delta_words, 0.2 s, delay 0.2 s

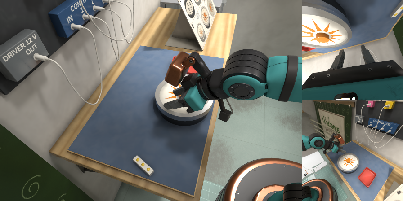R 32 440 387, -63 69 36, -50 0 -87, 50. Camera 580, -6 75 66, 100 7 0

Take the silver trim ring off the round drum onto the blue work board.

R right 1 down 7 near 1 close 4
